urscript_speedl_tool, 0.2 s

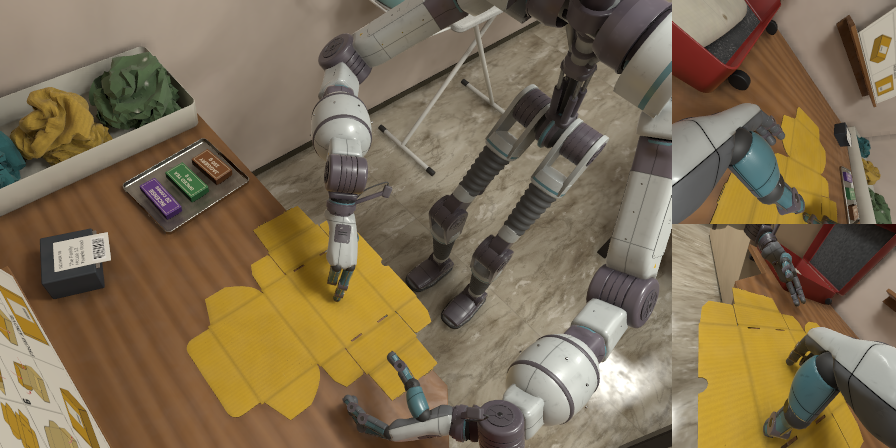R 114 1093 622, -2 100 -1, -7 -1 -100, 68, tips 22 -2 153, 22 118 155, 9 55 93. L 175 1033 343, -59 14 80, 65 -50 57, 100, tips 21 2 154, 30 -118 155, 5 -118 154. Base. Camera 1895, 8 82 57, 100 -10 0

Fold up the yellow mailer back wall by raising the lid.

speedl(in_tool([0.008, -0.010, -0.005, -0.44, -0.46, 0.01]), a=5) # right
rq_move(108) # right
set_thumb([0.000, 0.000, 0.000]) # right
set_index([0.000, 0.000, 0.000]) # right
set_middle([0.000, 0.000, 0.000]) # right
speedl(in_tool([0.003, -0.001, -0.001, 0.00, 0.03, -0.01]), a=5) # left
rq_move(41) # left
set_thumb([0.000, 0.000, 0.000]) # left
set_index([0.000, 0.000, 0.000]) # left
set_middle([0.000, 0.000, 0.000]) # left
set_base([0.000, 0.000, 0.00])
